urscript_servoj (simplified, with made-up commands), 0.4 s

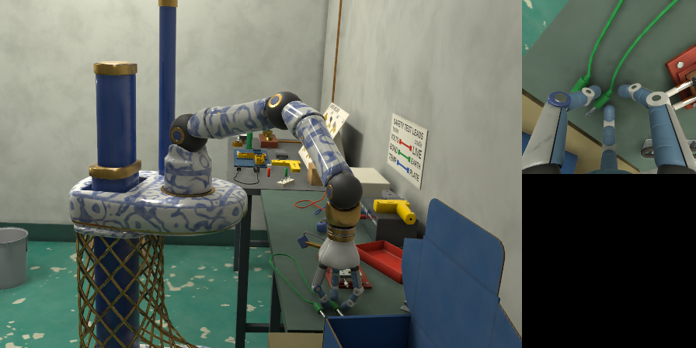R joints 21 67 -40 63 42 63 -97, 518 -386 16, 1 2 -100, 81 58 1, 30, tips 0 -22 147, 21 12 146, -20 12 147. Torso joints 527. Base. Camera 518 -1493 573, -16 96 -25, 98 17 5
servoj([0.3724, 1.1742, -0.6924, 1.1025, 0.7397, 1.1047, -1.6968])
rq_move(201)
set_thumb([0.000, -0.022, 0.147])
set_index([0.021, 0.012, 0.146])
set_middle([-0.020, 0.012, 0.147])
set_torso([0.527])
set_base([0.000, 0.000, 0.0000])

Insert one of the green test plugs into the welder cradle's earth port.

servoj([0.3757, 1.1806, -0.6898, 1.0988, 0.7404, 1.1010, -1.6969])
rq_move(226)
set_thumb([0.000, -0.014, 0.147])
set_index([0.015, 0.009, 0.147])
set_middle([-0.013, 0.007, 0.147])
set_base([0.000, 0.000, -0.0001])
